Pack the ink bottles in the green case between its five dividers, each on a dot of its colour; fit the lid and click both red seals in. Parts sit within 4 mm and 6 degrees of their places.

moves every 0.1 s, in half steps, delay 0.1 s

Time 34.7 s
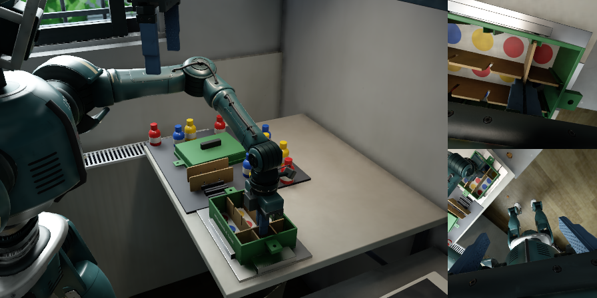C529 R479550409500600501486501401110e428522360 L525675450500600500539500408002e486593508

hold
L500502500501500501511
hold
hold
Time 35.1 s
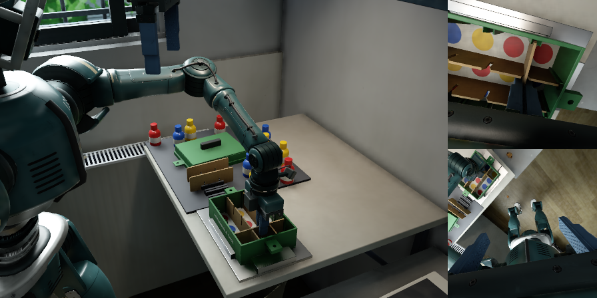C529 R479550409500600501486501401110e428522360 L525676450499600501539501408011e487593508

hold
L501494501
L500476500
L497456503499500499500
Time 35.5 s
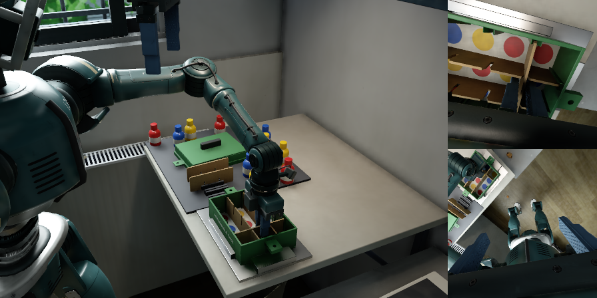C529 R479550409500600501486501401110e428522360 L525674450499600501539501408013e486592508

L487446526
L473448554
L462466577
L455486591e447486584
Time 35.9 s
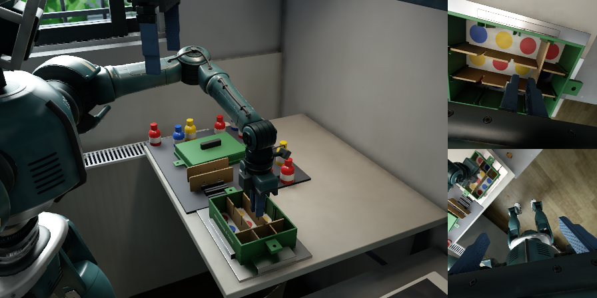C529 R479550409500600501487501401110e428521360 L519663463500600500539500408013e480587521

L452498597e439492585
L452500597e431498581
L452502600e424506577
L455500597e421508569
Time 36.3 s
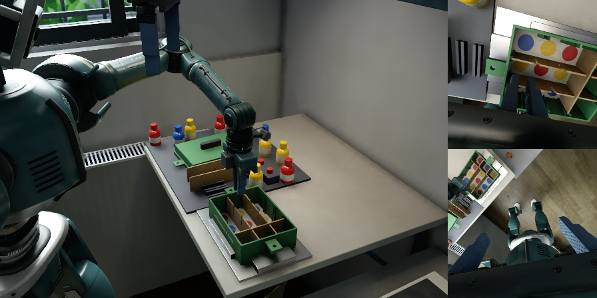C529 R479550409500600501486501401110e428521359 L508663485500600500539500408013e465587539

L453502596e415508563
L455502594
L455506591
L457508585
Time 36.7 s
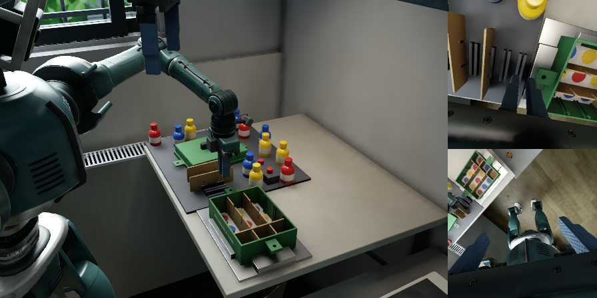C529 R479550409500600501487501401110e428522360 L500664503500600500539500408013e446590552

L468512565
L478514545501500501500
L490510523
hold
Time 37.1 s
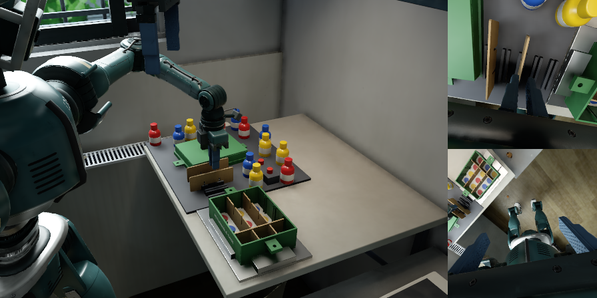C529 R479550409500600501486501401110e428522360 L494666514499600500539501408013e435593556

hold
L500500500
L500502500
L500514500
L500526500500498500500
L500532500
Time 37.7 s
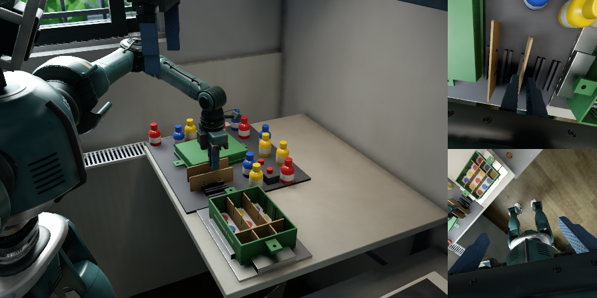C529 R479550409500600501486501401110e428522360 L494668514499600501540501408013e436593556

L500534500
L500530500
L500526500
L500516500
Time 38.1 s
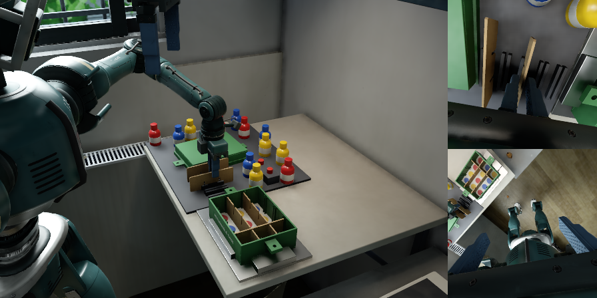C529 R479550409500600501486501401110e428522360 L494675514499600501540501408013e438593555

hold
hold
L500498500500500500487
hold
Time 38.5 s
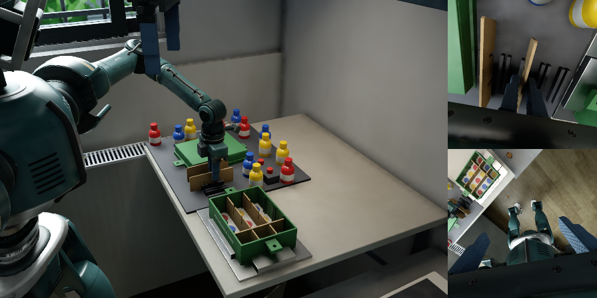C529 R479550409500600501486501401110e428522360 L494676514499600501540501408012e438594555

hold
hold
L500498500
L500482500
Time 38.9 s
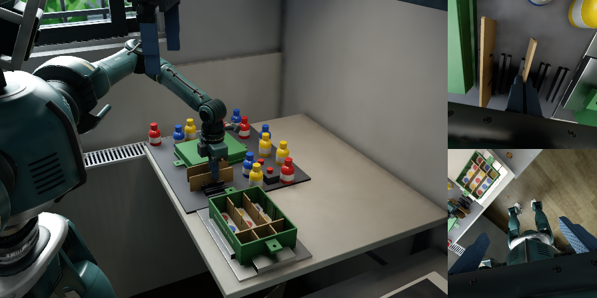C529 R479550409500600501486501401110e428522360 L494676514499600501540501408002e438594555

L501460499
L506438487
L514426472
L525434452e540474483
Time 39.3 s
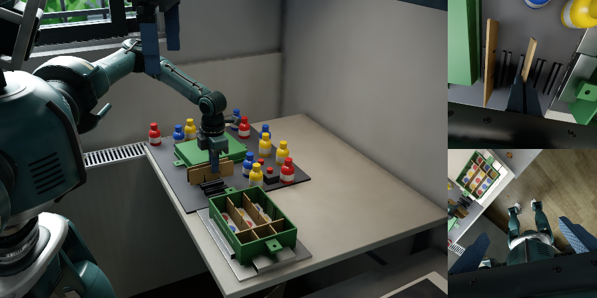C529 R479550409500600501486501401110e428522360 L496664511500600501540501408002e438592555

L534450433e564468474
L542468422e580476462
L543482415e580478457
L544492413
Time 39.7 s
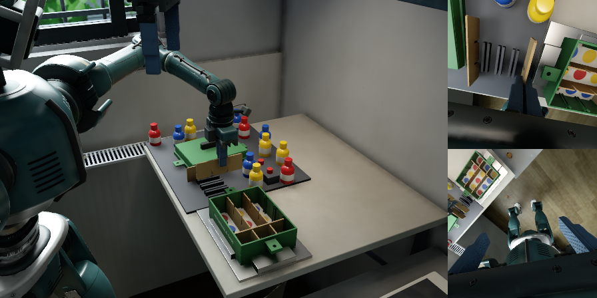C529 R479550409500600501486501401110e428521359 L504656494499600501540501408002e454586547

L546496412
L546500412500502500500
L544504413
L542506416
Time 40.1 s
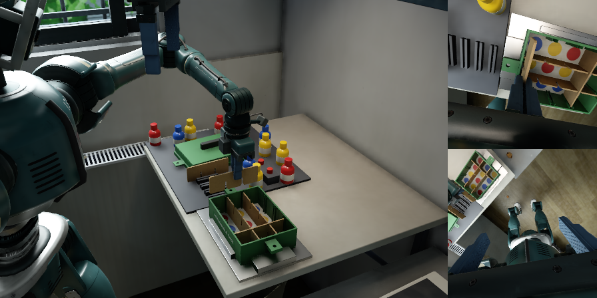C529 R479550409500600501486501401110e428521360 L513656477499600501540502408002e471584533

L538508423499500499500
L530512443
L518516465e524502465
L508512483
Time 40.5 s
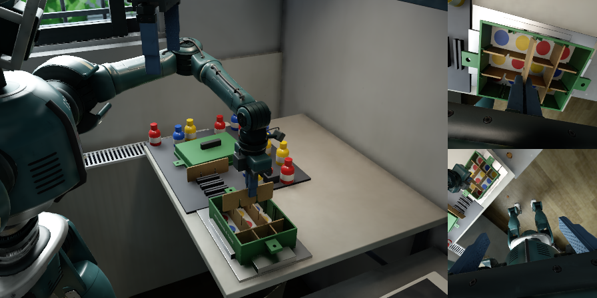C529 R479550409500600501487501401110e428521360 L520658463499600501539501408002e479585522

hold
hold
hold
hold
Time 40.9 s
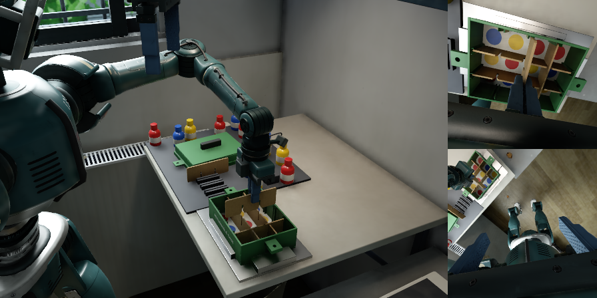C529 R479550409500600501486501401110e428521359 L521659461499600501540501408002e480585521

L499508501
L499514501
L499520501
L500526500
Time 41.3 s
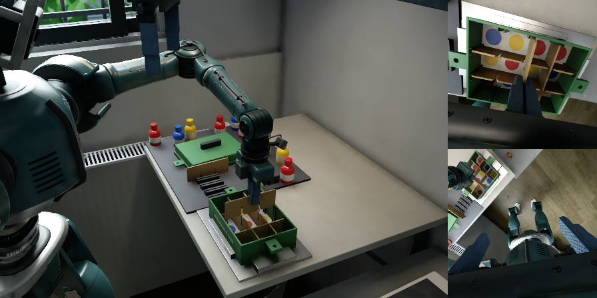C529 R479550409500600501486501401110e428521359 L520662462499600501539501408002e480586521

L500534500
L500540500
L500544500
L500544500
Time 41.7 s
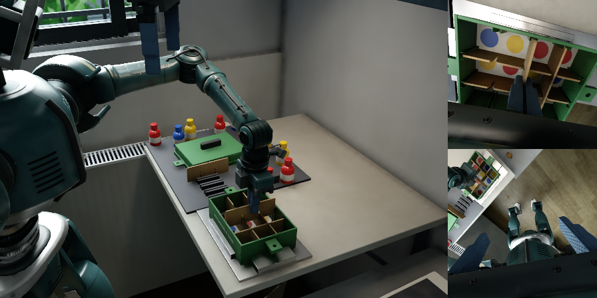C529 R479550409500600501486501401110e428521359 L520671462499600501539501408002e481590520

L500536500
L500526500
L500514500
Le503498500
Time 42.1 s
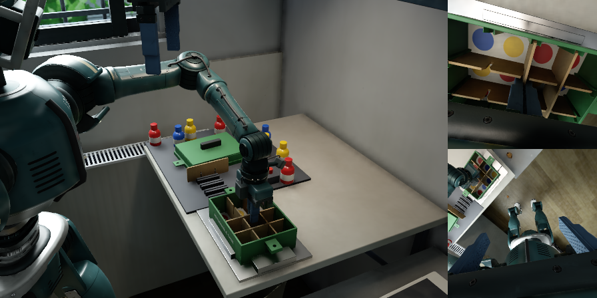C529 R479550409500600501486501401110e428521359 L520675461499600501539501408002e481593519

hold
hold
L500500500
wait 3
L500500500500500500511
